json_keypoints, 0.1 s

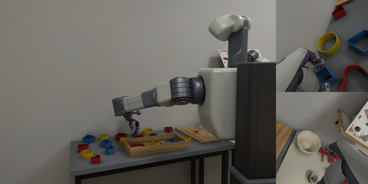R 556 -285 1141, 0 0 -100, 100 0 0, 96, tips 15 -12 123, 21 106 124, 4 106 125, -13 107 122, -28 104 102. L 681 397 832, 0 0 -100, -84 55 0, 33, tips 15 -21 124, 24 -69 126, 7 -69 125, -10 -40 61, -21 -40 55. Base. Camera -766 445 1281, 99 -5 -11, -6 -100 -3
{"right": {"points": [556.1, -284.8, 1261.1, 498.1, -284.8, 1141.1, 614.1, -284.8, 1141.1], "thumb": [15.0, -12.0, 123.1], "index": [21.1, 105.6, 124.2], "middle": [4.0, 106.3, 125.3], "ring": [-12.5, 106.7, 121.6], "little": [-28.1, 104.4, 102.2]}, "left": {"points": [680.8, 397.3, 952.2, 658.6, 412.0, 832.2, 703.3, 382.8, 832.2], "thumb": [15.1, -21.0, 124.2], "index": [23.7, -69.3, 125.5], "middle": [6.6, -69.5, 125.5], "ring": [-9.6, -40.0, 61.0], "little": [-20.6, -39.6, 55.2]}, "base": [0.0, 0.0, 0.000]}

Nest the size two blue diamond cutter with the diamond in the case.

{"right": {"points": [556.1, -284.8, 1261.2, 498.0, -284.8, 1141.2, 614.0, -284.8, 1141.2]}, "left": {"points": [679.9, 396.8, 978.2, 664.1, 407.4, 858.1, 696.2, 386.4, 858.2], "thumb": [15.9, -30.4, 122.4], "index": [23.1, -64.3, 124.6], "middle": [6.5, -64.7, 124.2], "ring": [-9.6, -40.0, 58.0], "little": [-20.6, -39.6, 53.2]}, "base": [0.0, 0.1, 0.000]}
